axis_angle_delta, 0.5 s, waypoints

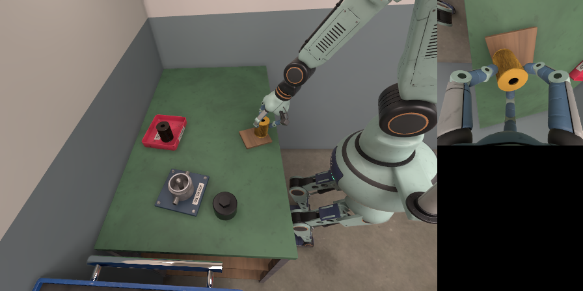R 342 -74 81, 32 -6 -94, 93 -17 33, 51, tips 0 -32 146, 31 18 147, -28 17 147. Base. Camera 371 524 671, 17 -60 -78, -98 -19 -6

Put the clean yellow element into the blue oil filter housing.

position: 0.8 0.9 4.5; rotation: 0.04 0.03 1.00 1.0; gripper: 3.3; thumb: 0.0 3.5 -1.7; index: -4.1 -2.4 -2.6; middle: 3.8 -2.2 -2.6
